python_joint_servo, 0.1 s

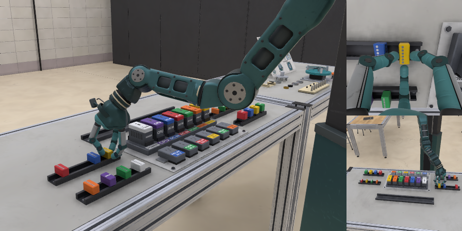R joints -53 25 72 27 -59 128, 381 448 839, 17 11 -98, 9 -99 -10, 25, tips 0 -20 152, 18 11 153, -18 10 153. Torso joints 716. Base. Camera -532 512 1245, 91 -26 -31, -27 -96 2
arm.servo_j([-0.918, 0.445, 1.261, 0.468, -1.026, 2.236])
arm.gripper.move(0.025)
arm.move_thumb(0.000, -0.020, 0.152)
arm.move_index(0.018, 0.011, 0.153)
arm.move_middle(-0.018, 0.010, 0.153)
torso.move(0.716)
base.move(0.000, 0.000, 0.000)

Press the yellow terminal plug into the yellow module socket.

arm.servo_j([-0.918, 0.445, 1.238, 0.476, -1.004, 2.222])
arm.gripper.move(0.017)
arm.move_thumb(0.000, -0.017, 0.152)
arm.move_index(0.015, 0.008, 0.153)
arm.move_middle(-0.015, 0.009, 0.153)
